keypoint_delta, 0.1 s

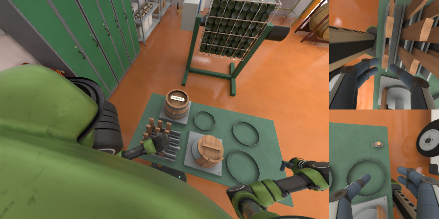R 695 738 -10, 11 94 -33, -26 -30 -92, 59, tips 0 -39 145, 12 37 146, -12 37 146. L -13 797 164, -5 98 -20, 26 21 94, 23, tips 0 21 145, 12 -19 146, -12 -20 146. Base. Camera 1004, 0 86 51, 100 0 0

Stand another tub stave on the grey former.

R500500500502502504500499496t500500500i500500500m500500500 L495521499499501505496500497t500500500i500500500m500500500 B500500500
